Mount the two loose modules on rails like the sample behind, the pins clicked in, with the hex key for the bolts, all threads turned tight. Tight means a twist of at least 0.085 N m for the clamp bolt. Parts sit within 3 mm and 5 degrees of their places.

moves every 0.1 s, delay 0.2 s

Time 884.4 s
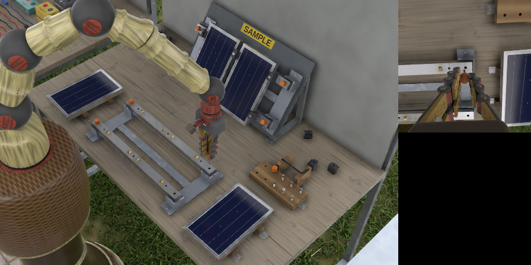C548 R506836536500600500567500426015e428697530

R499508499
R498508500
R498506500
Re509503501
hold
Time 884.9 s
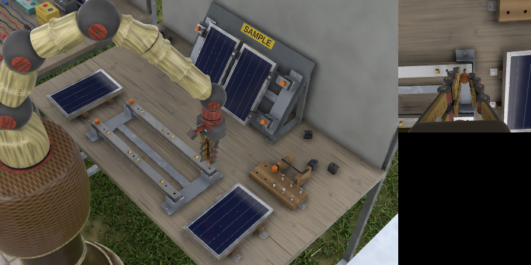C548 R507842536499600501567502426015e431700529

hold
hold
R498505500
R498512500
R498515500
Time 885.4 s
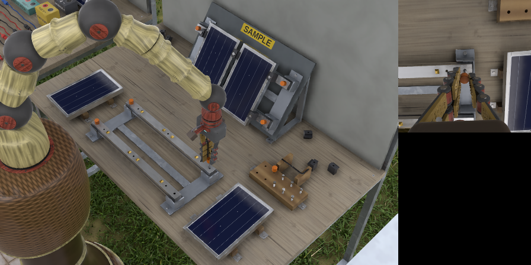C548 R507842536499600501567502426015e432700529

R499513500
R498514501
R497515501
R497519500
R497519500
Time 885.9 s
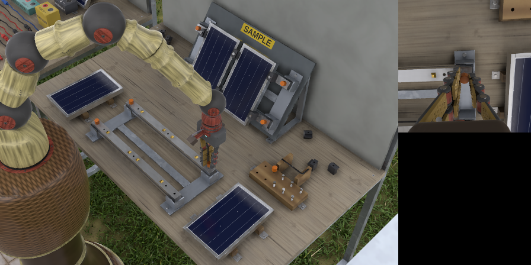C548 R507848536499600501567501426015e435703530

R497514500
hold
hold
R497503500
R497498500
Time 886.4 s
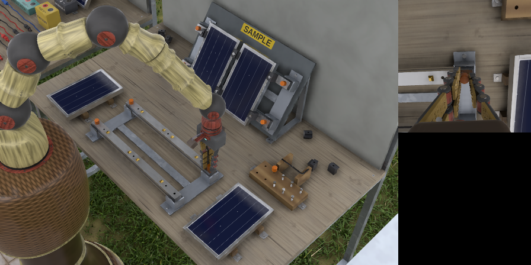C548 R507851536499600501567501426015e437706530

R497496500
hold
hold
R497496500500500501513
hold
